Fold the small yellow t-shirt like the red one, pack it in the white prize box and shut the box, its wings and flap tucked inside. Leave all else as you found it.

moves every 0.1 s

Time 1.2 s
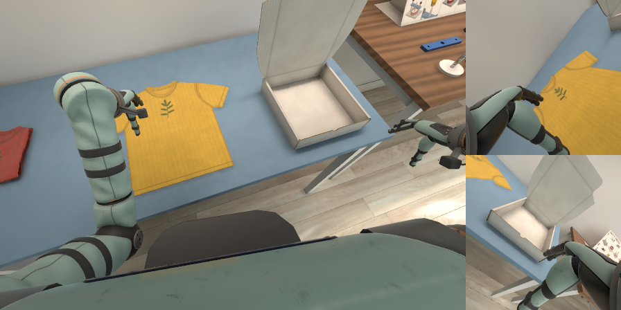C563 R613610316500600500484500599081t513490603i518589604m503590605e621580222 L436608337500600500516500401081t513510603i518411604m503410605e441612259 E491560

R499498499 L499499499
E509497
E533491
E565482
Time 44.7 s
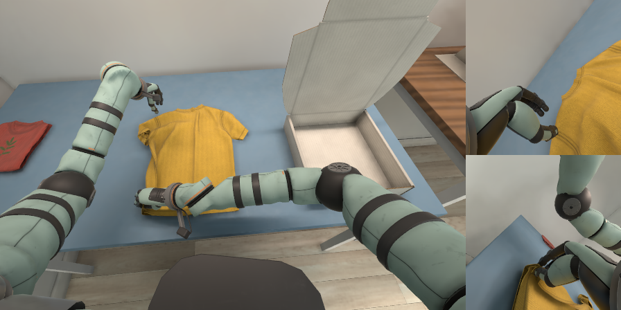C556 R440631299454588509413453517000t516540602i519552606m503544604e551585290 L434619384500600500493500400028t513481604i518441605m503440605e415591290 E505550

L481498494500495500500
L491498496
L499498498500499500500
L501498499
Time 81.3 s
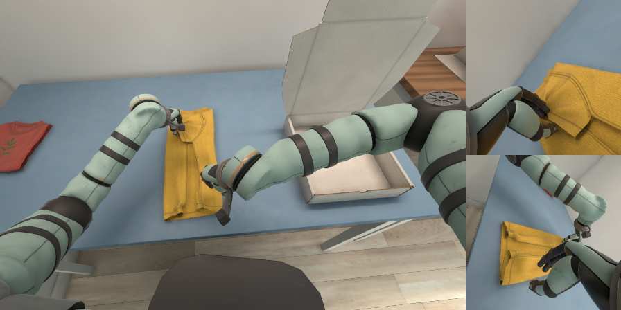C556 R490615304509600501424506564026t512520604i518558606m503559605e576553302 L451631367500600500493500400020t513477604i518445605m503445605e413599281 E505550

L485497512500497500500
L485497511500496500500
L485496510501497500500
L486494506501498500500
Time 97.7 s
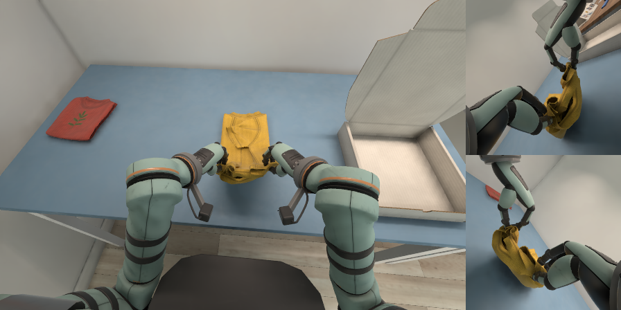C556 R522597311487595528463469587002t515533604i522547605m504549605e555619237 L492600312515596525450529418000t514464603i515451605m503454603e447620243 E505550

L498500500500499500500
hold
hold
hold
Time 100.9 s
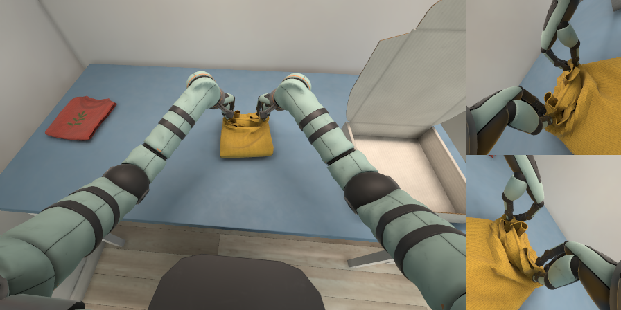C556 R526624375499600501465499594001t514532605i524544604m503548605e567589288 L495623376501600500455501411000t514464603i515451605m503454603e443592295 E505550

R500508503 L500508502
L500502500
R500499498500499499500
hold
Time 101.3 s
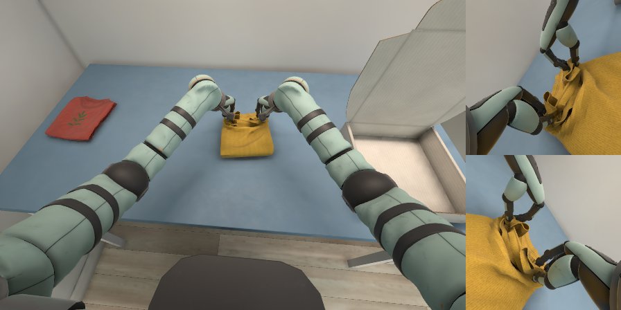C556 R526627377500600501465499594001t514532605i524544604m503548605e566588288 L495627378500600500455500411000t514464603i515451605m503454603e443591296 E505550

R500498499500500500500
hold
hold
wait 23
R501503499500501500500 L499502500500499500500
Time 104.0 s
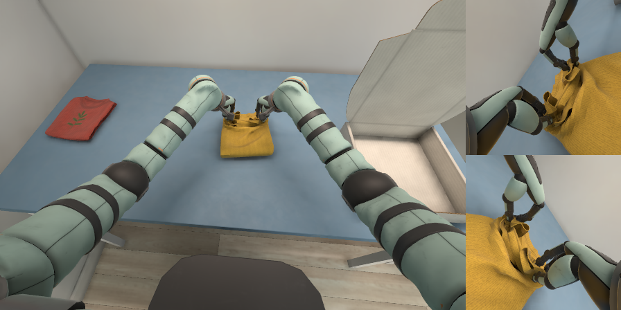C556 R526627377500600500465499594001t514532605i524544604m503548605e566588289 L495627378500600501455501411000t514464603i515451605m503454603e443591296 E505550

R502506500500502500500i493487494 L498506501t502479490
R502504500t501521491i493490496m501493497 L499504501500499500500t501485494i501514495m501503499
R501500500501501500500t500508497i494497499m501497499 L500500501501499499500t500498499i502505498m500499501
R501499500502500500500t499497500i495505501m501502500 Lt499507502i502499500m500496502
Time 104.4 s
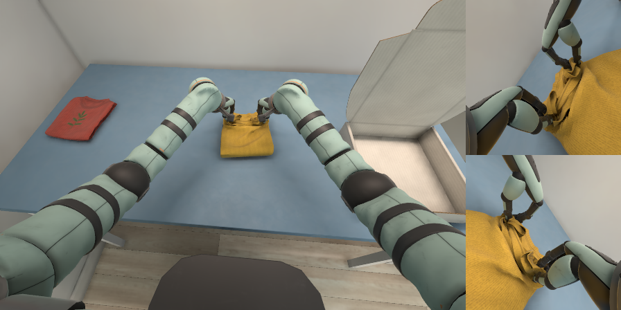C556 R526629377499600501467499594002t512532605i519546605m503548605e566588288 L495629379501600501456501410000t514465603i517451605m504453604e443592296 E505550

R500499500502500501500i497503500m500501500 L500499500501499500500t498508501m500496501
R500498500t500493500i498507500m500506500 L500499501502499500500t498511501i501495500m500494500
R500498500501501500500t500497500i498504500m500502500 L501498501t499506501i501497500m500497500
R500498501502501500500t500493500i499508500m500506500 L500498501501500499500t500506500i500495500m500495500
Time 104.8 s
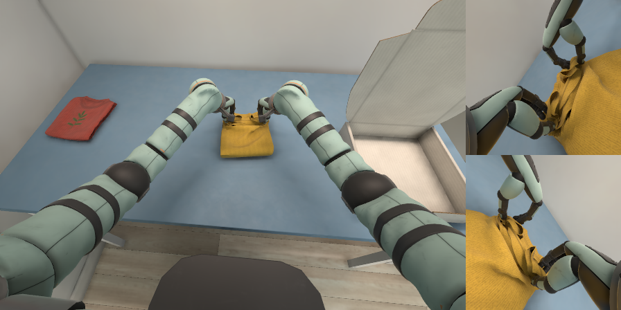C556 R526629378499600503468497595013t512527605i517552606m503552605e566589288 L495629380501600503457503410014t513474605i518448605m503448605e443592296 E505550

Rt500498500i500502500m500502500 L500498500501500499500t500503500i500497500m500497500
R499499500501500501500t500495500i501505500m500506500 L500498500502499499500t500505500i500495500m500495500
R499498501501500501500m500504500 L501498501
R499498500
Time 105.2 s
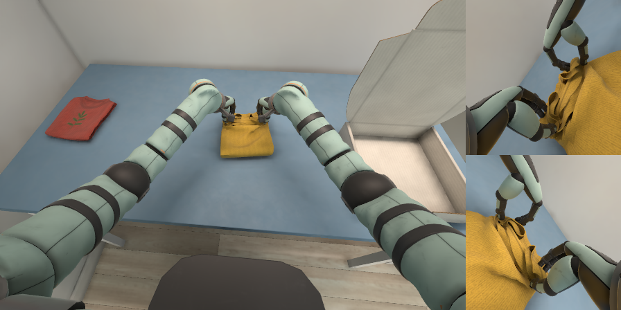C556 R526629379498600505468495594022t512522605i518557606m503557605e566589288 L495629380502600505458505409023t513478604i518443605m503443605e443592296 E505550

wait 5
R500498498
hold
hold
hold
R501498501502501500500 L500499501502500499500
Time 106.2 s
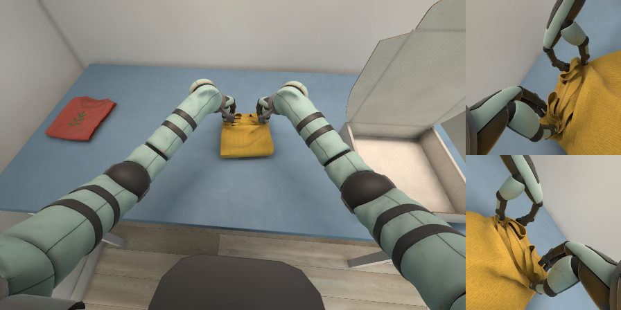C556 R526629379498600505468494595024t512521605i518558606m503558606e566589288 L495629381503600505458506410024t513479605i518442605m503442605e444592296 E505550

R501498504504502501500 L500499504504499499500
R501498507506503502500 L500498507505498498500
R501499509507503502500 L501498510507498497500
R501498511509503503500 L501498512509498496500
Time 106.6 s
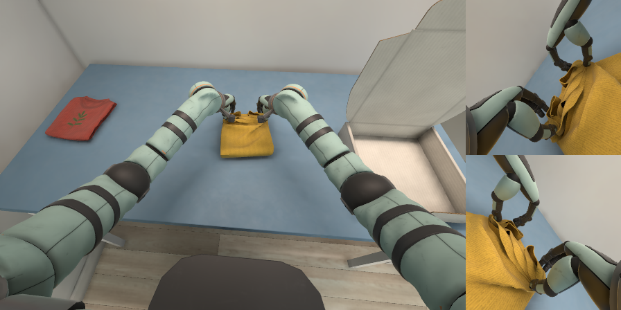C556 R526629383495599514472485595024t512521605i518558606m503558605e566589288 L496629385506599514460515409025t513479605i518442605m503442605e444592296 E505550

R502498513511503503500 L501498513510497496500
R502497511511503503500 L501497512510497496500
R501495508510503502500t500498500i500501500m500502500 L500495510510497496500t500502500i500498500m500497500
R501492503505502501500t500497500i500503500m500503500 L499492505505498498500t500503500i500497500
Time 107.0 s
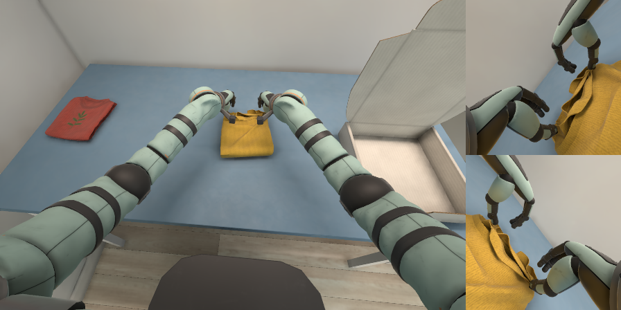C556 R527628389493596529477471593025t512521605i518558606m503559606e565590287 L496628391511596527466529411026t512480605i518441605m503441605e444592295 E505550

R501489499499500500500t500498500i500501500m500501500 L499489500499500500500t500502500i500498500
R501485498497500499500t500496500i500504500m500503500 L498485497497500501500t500504500i500497500m500497500
R501483497497500499500t500498500i500502500m500501500 L498483496497500501500t500502500
R501485496t501496500i500504500m500504500 L498485496498500501500t500503500i500497500m500497500
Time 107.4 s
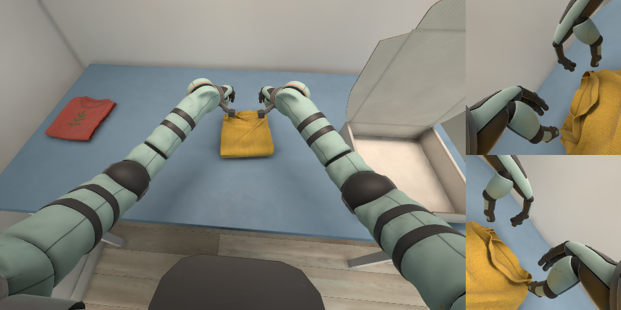C556 R527622388494597525477474594031t512517605i518562606m503561606e566589288 L495622390510597524465526410033t512483605i518438605m503438605e443591296 E505550

R501488496498500500500 L499488496499500501500
R501493497
R501497498t500499500
L500498499
hold
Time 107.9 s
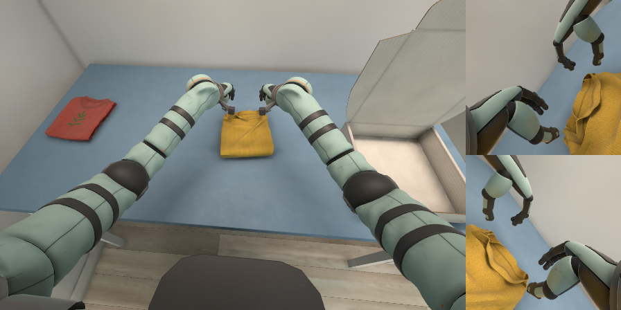C556 R528620387494597524477476594036t513515605i518564606m503564606e567589288 L495620390509597523465525410035t512484605i518437605m503436605e443591297 E505550

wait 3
L500498498
hold
hold
R500497493 L500498493499500500500t500501500i500499500
R500497487500499500500t500499500i500501500m500501500 L500497486t500502500i500498500m500499500
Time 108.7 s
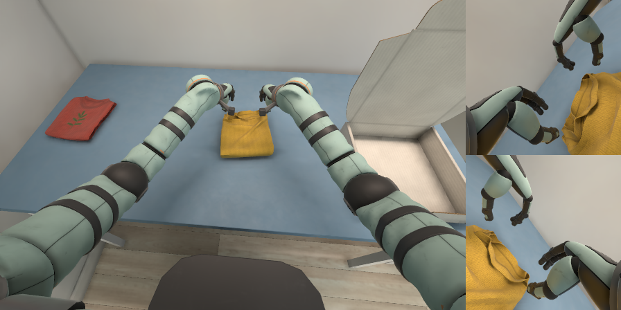C556 R528620386494597524477476594036t513515605i518564606m503564606e567589287 L495620387509597522465524409036t512485605i518436605m503436605e443592296 E505550

R499497480499498500500 L499496479
R499496474499497500500t500498500i500502500m500502500 L499496473499499500500t501502500i500498500m500498500
R499496471499497499500t500498500 L499497469t501502500m500498500
R499497470499497499500t500498500i500502500m500502500 L499498467499499501500t500503500i500498500m500497500
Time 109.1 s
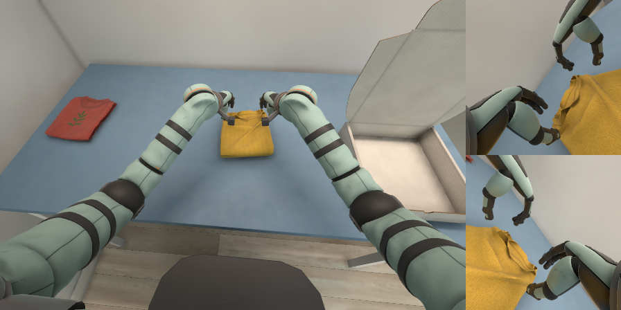C556 R527619375493597522473477593040t513513605i518566606m503566606e571596281 L495619376508597522466523409040t513487605i518434605m503434605e440599289 E505550

R499498469498497500500t500498500i500502500m500502500 L499498467498499501500t500502500
R499499469498496500500t500498500 L500499468t500502500e495513483
R498501469498496499500 L500500468498500501500e495512483
R498502469498497499500 L499501467e492510484
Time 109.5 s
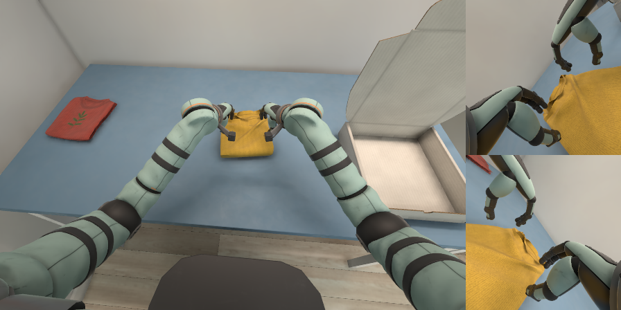C556 R527620362493598520468479592043t513511605i518567606m503567606e575602273 L495620362507598520466521408044t513489605i518433605m503432605e437606281 E505550

R499504470498497500500 L500504467498499501500e489509486
R499507470498497500500e510509483 L501508468e490508486
R499510472498497499500 L501510471498499500500
R499510475498497499500 L501509474498499500500
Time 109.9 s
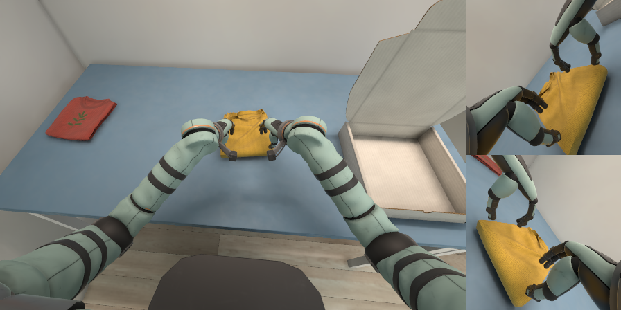C556 R527624349493598517464481591043t513511605i518567606m503567606e579607265 L495623349506598518468519407044t513489605i518433605m503432605e434610273 E505550

R499508480 L501508479
R499505486499498500500 L500505485
R499502493 L500502492
hold
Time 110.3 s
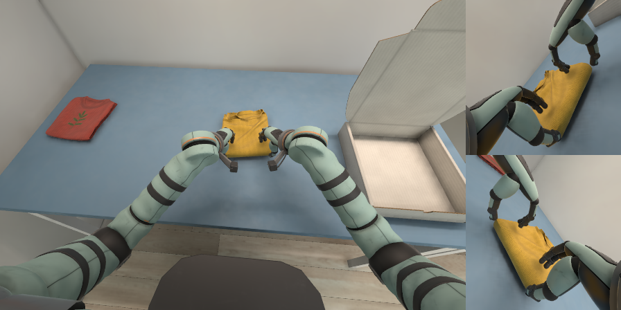C556 R526626345493598516462482591043t513511605i518567606m503567606e580609260 L495626344506598517468518407044t513489605i518433605m503432605e433613268 E505550

R500499499
hold
L500499499
R500500499 L500500499
R499502499501501501500 L500502499
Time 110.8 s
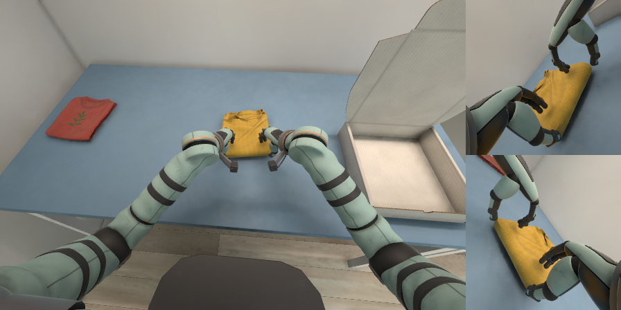C556 R526626345493598516462482591043t513511605i518567606m503567606e580609260 L495626344506598517468518407044t513489605i518433605m503432605e433613268 E505550

R498504499502501501500 L500504499502500500500
R497506499503500501500 L501506499503499500500
R497507500503500501500 L501507498503499499500
R498507500503501501500 L501508498503500499500
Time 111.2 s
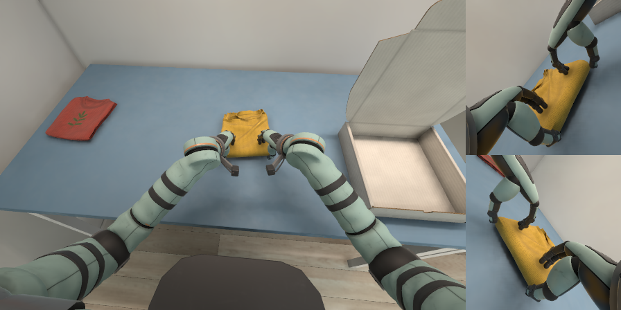C556 R525629345491598519463479590043t513511605i518567606m503567606e580610258 L495629344506598520469521407044t513489605i518433605m503432605e432613266 E505550

R497507499503501501500 L501508499502500499500
R497507499 L501507499502499499500
R498505499502500500500 L501505499502499499500
R499503499502500501500 L501503499
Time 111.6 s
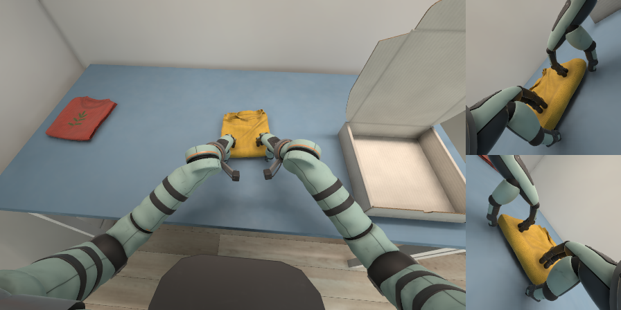C556 R524633345491597523464475590043t513511605i518567606m503567606e579611256 L496633344508597523470525408044t513489605i518433605m503432605e432614265 E505550

L500501499501500500500
hold
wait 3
R500499500 L499499500
hold
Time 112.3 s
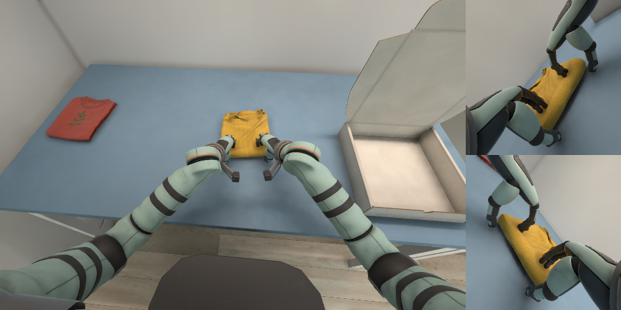C556 R524633345490597524464474590043t513511605i518567606m503567606e579612255 L496633344508597524470525408044t513489605i518433605m503432605e431614264 E505550

hold
L500499500
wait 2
Rt500503500i500498500m500499500 Lt500497500i499502500m500501500
Rt500509499i500494499m500497499 Lt500490499i499506500m500503500
Rt501515498i500491499m500495499 Lt501484498i499510499m500505499
R499499500t501521495i500486497m500492498 Lt501478495i500514497m500508498
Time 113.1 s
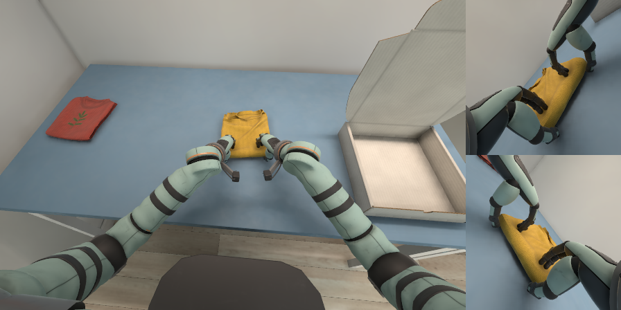C556 R524633345490597524464474590037t513516604i518564605m503566605e579612255 L496633344508597524470525408037t513484604i517436605m503434605e431614265 E505550

Rt500497500i500501500m500498500 L500499499t500503500i500499500m500502500
hold
Ri500508502 Lt499514503i500491502
Rt499496501i500501501m500499501 Lt499505502i500498501m500501501
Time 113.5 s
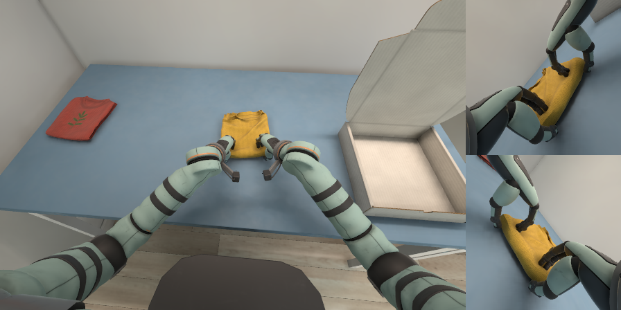C556 R524633346490597524464474590032t513517604i518562605m503562605e579612256 L496634344508597524470525408033t513482604i517438605m503437605e431614264 E505550

R500499499t500504500i500497500m500499500 Lt500500501i500501500
Rt500502501i500497500 L500499500t500496500i500503500m500502500
Rt500503500i500497500m500499500 Lt500495499i500503499
R500499500t501509498i500493498m500496499 Lt500488498i500507499m500503499
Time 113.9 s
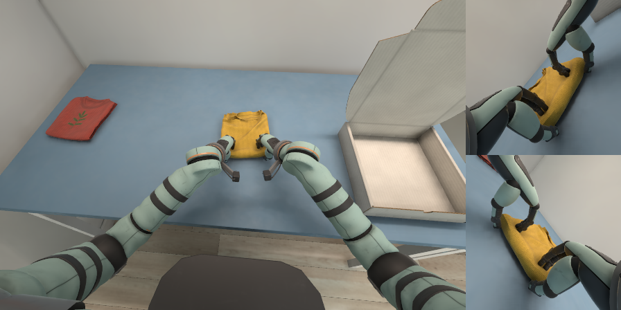C556 R524633345490597524464474590029t513519604i518560606m503562605e579612256 L496634344508597524470525408030t513481605i517439605m503439605e431614265 E505550

Rt500501500i500498500m500500501 L501499499t501482495i500511497m500506498
Rt500507499i500495499m500498500 Lt502480494i500512497m500507498
Rt500511497i500493498m500496499 Lt500504501i500498501m500499501
Rt501516495i499490497m500494498 Lt500504502i500499501m500499501
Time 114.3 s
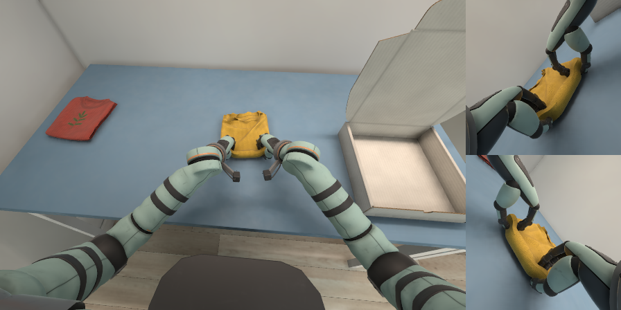C556 R524633346490597524464474590022t513524604i518556605m503560605e579611256 L496634344508597524470525408008t514466601i517447603m503444604e432614264 E505550

R499499499t501515495i499489497m500493498 Lt500499500i500503500m500501500
Rt501511496 Lt501490497i500508498m500505499
Rt501510497i500491498m500496499 L500499500t501484494i500511496m500507498
Rt501511496i500491497m500496499 Lt501486495i500510497
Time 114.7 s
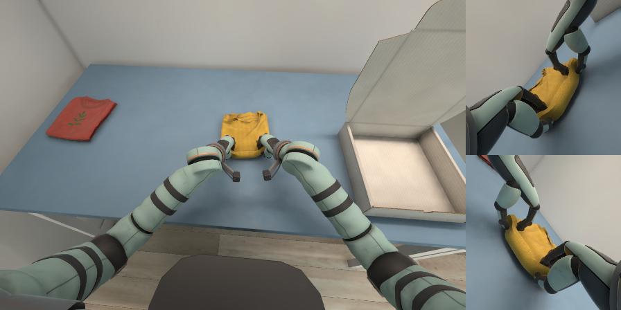C556 R524634346490597524464474590007t513533601i517551604m503554603e579612256 L496634344508597524470525408008t514467602i518448604m503445604e432614265 E505550

R500499500i500490497m500496499 Li500510497m500505499
Rt501512495i500489496m500495499
L500499500t501488495i499511497m500505499
R500500499t501513495 Li499512496m501505498
Ri499489496m501495499 Lt501487494m501505498
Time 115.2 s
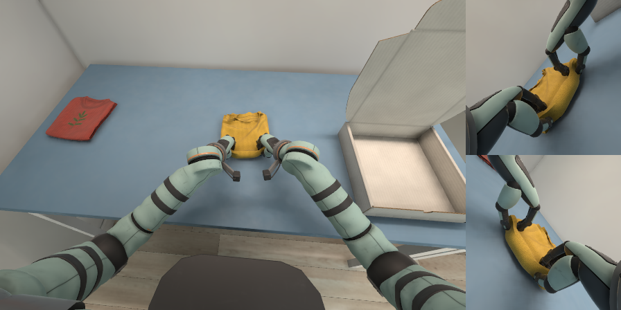C556 R524634346490597524464474590005t514533602i518550604m503552604e579612256 L497634345508597524470525408005t514466602i518449605m503448604e432614265 E505550

L500500499t501486494m500505498
R499499500i499488496
Rt501514494
Rm500495498
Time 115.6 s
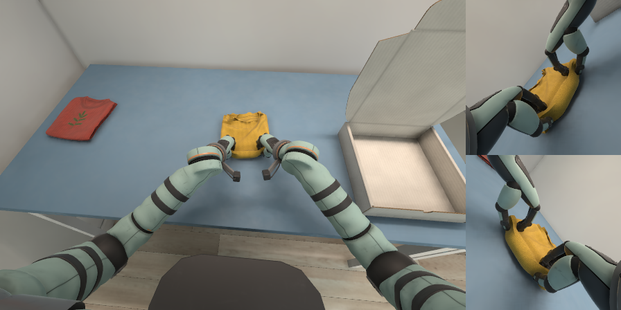C556 R524634346490597524464474590005t513533602i518550604m504552604e579611256 L497634345508597524470525408005t514466602i518449605m503448604e432614265 E505550

L500499500m501505498
R500500499
hold
Ri499488495
R500499500
R500495500 L500495500
R500490500499501499500 L500490501500501500500
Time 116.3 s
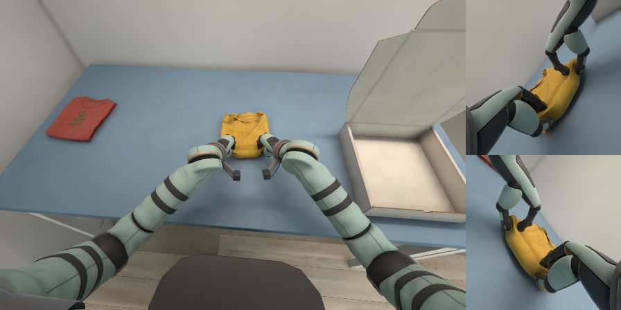C556 R524633346490597524464474590005t513533602i517550604m504551604e579611256 L497633345508597524470525408005t514466602i518449605m504448604e432614265 E505550

R500484500t502515494 L499484501499502500500
R500478501499501500500 L499479502499502501500
R500475501499502500500 L499475502499502501500e501494513
R501473500499502499500 L499473502498502501500
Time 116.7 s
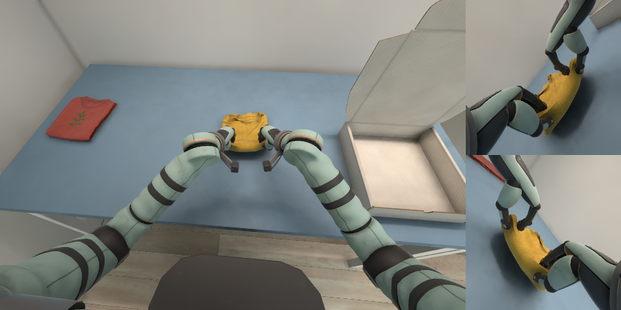C556 R524624347491597522466476591004t513533602i517550604m504551604e577610259 L496624346508597522467523409005t514466602i518449605m504449604e432612269 E505550

R501472499499502499500 L499473502498502501500
R500473499498502499500i500487496 L499472502499502500500
R500473500498502499500 L500473502498503501500
R500473500498502499500m500495498 L500473502498503501500
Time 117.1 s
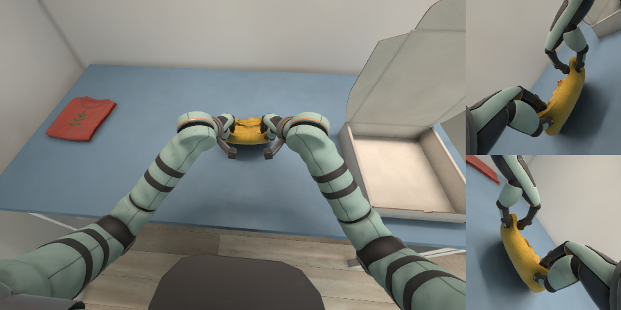C556 R524612347493598520469479593004t513533603i517549605m504551604e575608264 L496612347507598519463520409005t514466602i518449605m504449604e435610274 E505550

R501473499497502499500t502516494i500487495 L500473502498502501500e506491516
R501473498497502499500m500494498 L500473501498502501500e502488520
R500472499498502499500t502517493e499488518 L499472501498502501500i499512496e502487520
R500473499498502499500i499487495e506484521 L500473501497503501500e502486520
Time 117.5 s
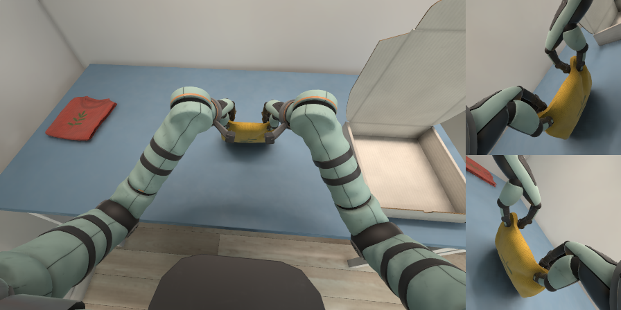C556 R525601346495599516471483594004t513533603i517549605m503550604e572605270 L496601348507599515460517410005t514466602i518449605m504449604e437605282 E505550

R501474499498502499500m500494498e502486518 L500474501497503501500e503486518
R501477499498501499500 L500477500498502501500m500505498e505488515
R500481498498501499500t502518493i500486495 L500481500499501501500t501485494i499513495e506491510
R500486498i501486494 L499486500499501501500e505494507
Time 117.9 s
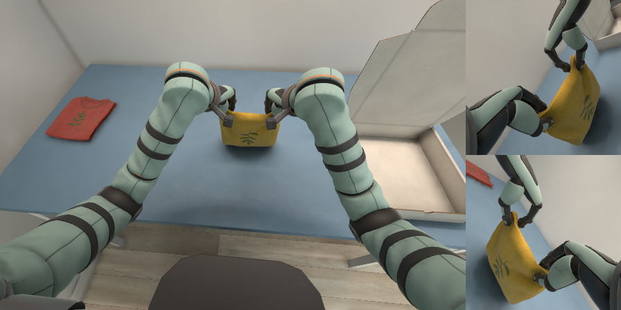C556 R525592346496599513473486595004t513533603i516549605m503550605e571600276 L496592349506599512457514411004t514466602i517449605m504449604e438600288 E505550

L500493499
R500497499t502519492i500485494m501493497
L500498499
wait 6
R500498499
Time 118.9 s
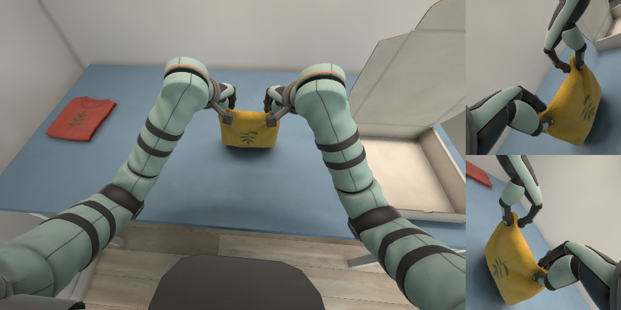C556 R525591346496599513473486595004t514533604i519548605m504550605e571599277 L496592349506599512456513411004t514466603i517449605m504449604e439599289 E505550

R500494499e499495500 L500494498e499495500
R500486498e499488499 L500486498501500500500e499488499
R500479498e499480497 L500479498e499480497
R500475498e499475497 L500475498e500475497
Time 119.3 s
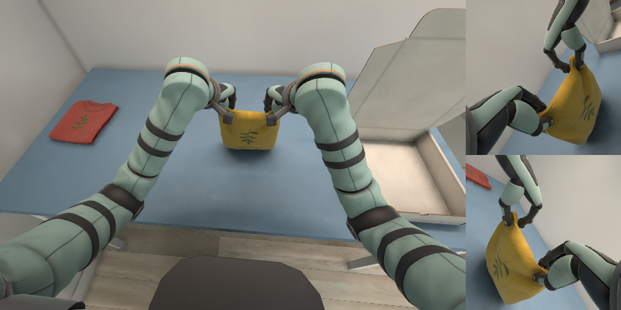C555 R525591348496599513473486595004t514533604i519548605m504550605e570599279 L496591350506599513456514411004t514466603i517449605m504449604e439599290 E505550

R500471498e499473499 L500471498e501472499
R500474498e499475498 L499474499e500474499
R500479499e500477497 L499479500e498476497
R500480500e501477496 L500480500e498477497
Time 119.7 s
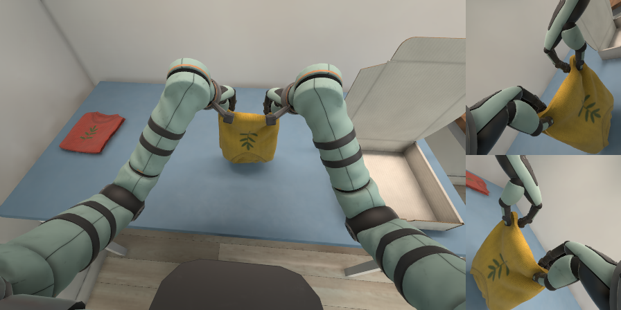C553 R525590352496599513473486595004t514533604i519548605m504550605e570598282 L496590354506599513456514411004t514466603i517449605m504449604e440598293 E505550

R500480499e501477496 L500480499e498477497
R500479499e500477497 L500479498e499477497
R500479499e500478497 L500479498e499477497
R500479499e500478497 L500479499e499477498
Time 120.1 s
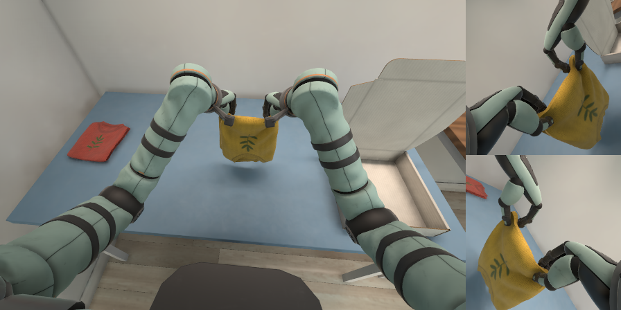C552 R526591354496599513473486595004t514533604i519548605m504550605e570597283 L497591357506599513456514411004t514466603i517449605m504449604e440596295 E505550

R500480499e500478497 L500480499e499478498
R500482499e500479497 L500482499e499478497
R500485499e501481495 L500485499e498480496
R499491499e500487496 L499491499e498487496
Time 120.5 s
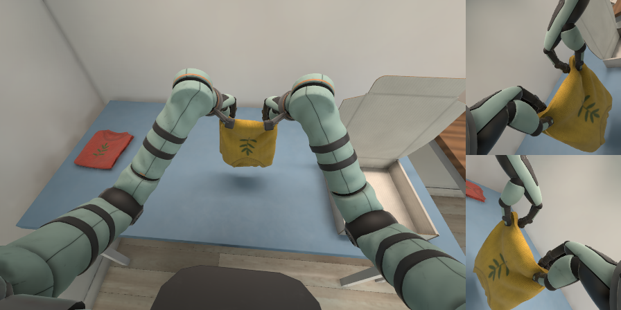C551 R526593357496599513473486595004t514533604i519548605m504550605e570599284 L497593360506599513456514411004t514466603i517449605m504449604e439598296 E505550

R500497499
L500499499
hold
R500497499
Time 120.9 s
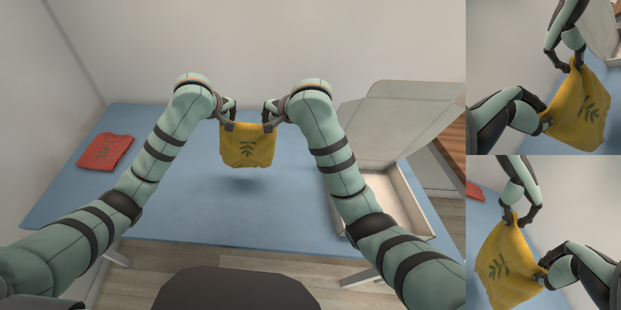C551 R526595358496599513473486595004t514533604i519548605m504550605e571599284 L497595360506599513456514411004t514466603i517449605m504449604e439598296 E505550

hold
hold
hold
hold
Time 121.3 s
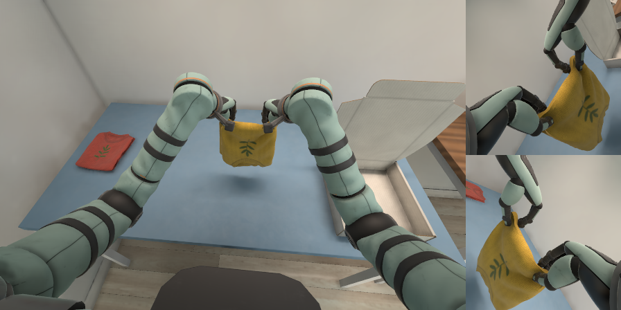C551 R526595357496599513473486595004t514533604i519548605m504550605e570599284 L497595360506599513456514411004t514466603i517449605m504449604e439598295 E505550

hold
hold
hold
hold
